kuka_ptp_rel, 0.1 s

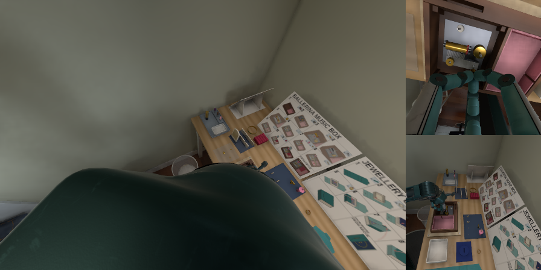R joints 41 -10 122 39 -98 113, 309 -111 854, 0 0 -100, -81 -59 0, 2, tips 0 -9 150, 8 5 151, -7 4 150. Torso joints 730. Base. Camera 88 30 1607, 43 22 -88, 45 -89 0

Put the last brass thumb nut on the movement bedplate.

PTP_REL {A1 -0.09, A2 0.06, A3 -0.51, A4 -0.06, A5 0.40, A6 -0.22}
GRIP(0.0)
